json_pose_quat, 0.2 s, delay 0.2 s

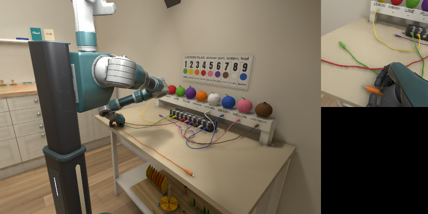R 336 153 -5, 17 42 -89, 93 -36 0, 8, tips 18 30 105, 18 63 107, 7 43 74, -10 40 65, -21 39 59. Base. Camera -415 -600 442, 84 47 -29, 49 -87 2
{"arm": {"position": [0.336, 0.153, -0.005], "rotation": [0.129, -0.802, -0.550, -0.193], "gripper": 0.008, "thumb": [0.018, 0.030, 0.105], "index": [0.018, 0.063, 0.107], "middle": [0.007, 0.043, 0.074], "ring": [-0.010, 0.040, 0.065], "little": [-0.021, 0.039, 0.059]}, "base": [0.000, 0.000, 0.000]}

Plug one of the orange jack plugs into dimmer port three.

{"arm": {"position": [0.336, 0.152, -0.006], "gripper": 0.000, "thumb": [0.018, 0.038, 0.103], "index": [0.019, 0.055, 0.104], "middle": [0.007, 0.043, 0.071], "ring": [-0.010, 0.041, 0.063], "little": [-0.021, 0.039, 0.057]}}
